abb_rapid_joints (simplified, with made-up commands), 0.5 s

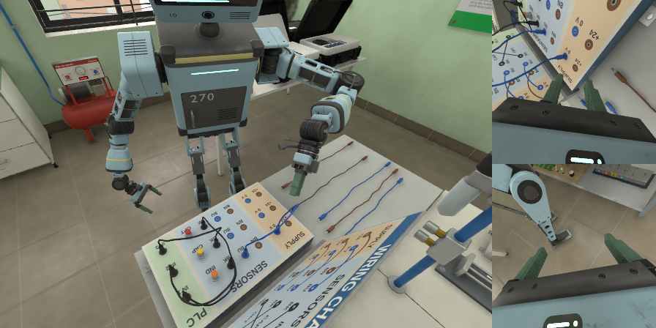R joints -6 31 -12 45 121 -53 34, 75 -374 481, 27 63 -73, 90 -44 -5, 110. L joints 96 52 -88 111 59 -43 107, 560 157 952, 53 -45 -71, -41 60 -69, 41. Torso joints 454. Base. Camera 952 -153 1512, -69 24 -69, 31 95 3
T_ROB_R: MoveAbsJ [-5.7,30.9,-11.7,45.5,120.8,-52.6,33.6], v10, fine, tool0;
T_ROB_R: g_MoveTo 110.0;
T_ROB_L: MoveAbsJ [96.2,52.5,-87.8,111.1,59.2,-43.3,106.8], v10, fine, tool0;
T_ROB_L: g_MoveTo 40.5;
Set_torso [454.3];
Set_base [0.0,0.0,0.0];

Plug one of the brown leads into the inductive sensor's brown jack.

T_ROB_R: MoveAbsJ [-5.9,31.0,-11.7,46.0,120.8,-52.5,33.9], v10, fine, tool0;
T_ROB_L: MoveAbsJ [91.7,59.5,-84.1,109.2,79.3,-37.1,121.7], v80, fine, tool0;
Set_torso [453.4];
Set_base [0.0,0.1,0.0];
